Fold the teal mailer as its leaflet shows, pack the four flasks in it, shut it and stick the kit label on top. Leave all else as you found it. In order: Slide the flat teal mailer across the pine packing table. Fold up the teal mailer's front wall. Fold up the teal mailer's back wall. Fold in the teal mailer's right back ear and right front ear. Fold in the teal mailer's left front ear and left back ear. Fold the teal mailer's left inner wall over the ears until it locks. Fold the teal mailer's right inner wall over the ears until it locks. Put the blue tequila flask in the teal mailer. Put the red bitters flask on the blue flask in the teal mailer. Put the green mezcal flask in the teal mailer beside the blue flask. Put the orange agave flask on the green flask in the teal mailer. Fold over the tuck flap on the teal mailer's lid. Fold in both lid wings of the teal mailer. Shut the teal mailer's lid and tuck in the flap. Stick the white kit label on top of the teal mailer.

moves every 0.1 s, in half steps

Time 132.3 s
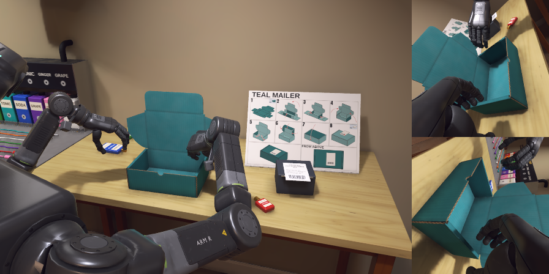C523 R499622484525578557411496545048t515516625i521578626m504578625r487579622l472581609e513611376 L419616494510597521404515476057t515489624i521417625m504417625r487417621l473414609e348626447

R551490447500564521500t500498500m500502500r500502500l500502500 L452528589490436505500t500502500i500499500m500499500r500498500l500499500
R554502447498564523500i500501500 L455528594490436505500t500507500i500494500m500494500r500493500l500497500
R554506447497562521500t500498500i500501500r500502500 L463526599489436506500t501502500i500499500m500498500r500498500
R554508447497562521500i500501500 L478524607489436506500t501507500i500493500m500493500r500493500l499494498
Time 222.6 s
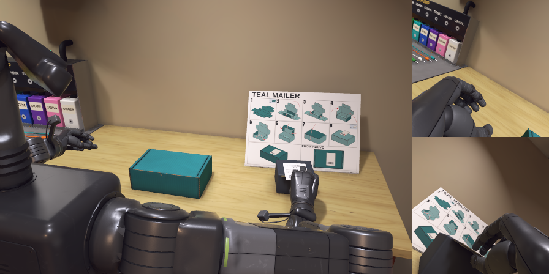C523 R571632463525537589510407536006t515535624i521556626m504556625r487553622l473556609e561596346 L401611494570547553553516416031t515476625i521430626m504430626r488430622l472427609e312612414

Rt500505500i500495500m500495500
Rt500504500i500495500m500495500
R500498500t500502500i500498500m500498500l500499500
Rt501509497i499495498m501498499r500498499l500496500
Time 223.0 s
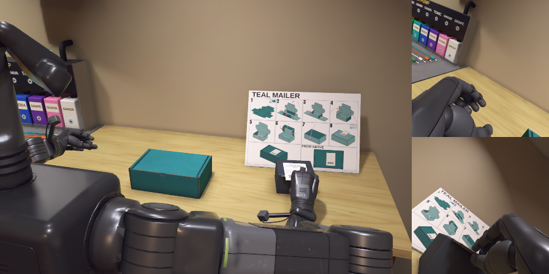C523 R571632463525537589510407536000t515538625i521553626m504553626r487552622l473553609e561596346 L401611494570547553553516416031t515476625i521430626m504430626r488430622l472427609e312612414

Rt502518493i499491495m501496497r500497499
Rt502523490i499490495m501495497r501497498
Rt502521491m500495497r501497499
Rt502521492i499487495m500493497
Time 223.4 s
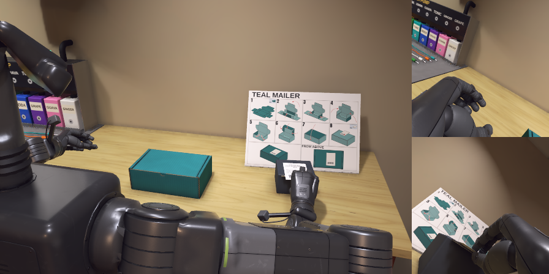C523 R571632463526537589509407536000t515541624i521552626m504553625r488551622l473549609e561596346 L401611494570547553553516416031t515476625i521430626m504430626r488430622l472427609e312612414

Rr500497499
hold
Rr500496498
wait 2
R500484500
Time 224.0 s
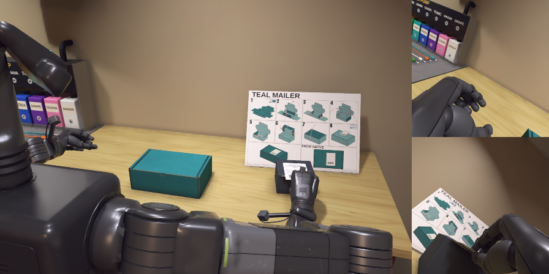C523 R571631463526537589509407536000t515541624i522552626m504552625r487551622l473549609e561596346 L401611494570547553553516416031t515476625i521430626m504430626r488430622l472427609e312612414

R499466499
R498446493
R495438485
R492430476
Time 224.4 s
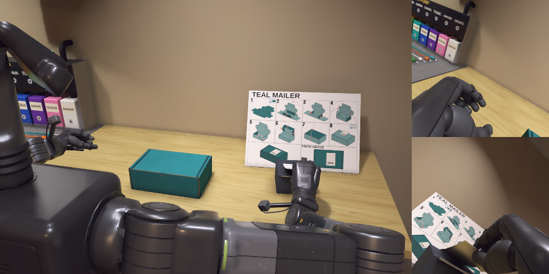C523 R570621461526537589510407536000t515542624i522552626m504552626r488548620l473549609e562593341 L401611494570547553553516416031t515476625i521430626m504430626r488430622l472427609e312612414

R490424475
R490422472
R490426475
R494452483
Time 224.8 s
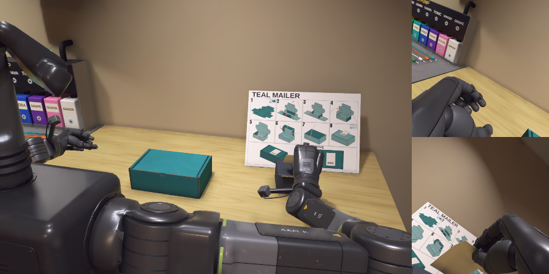C523 R569608457526537589510407536000t515542624i522552626m504552626r488547620l473549609e562587332 L401611494570547553553516416031t515476625i521430626m504430626r488430622l472427609e312612414

hold
hold
hold
hold
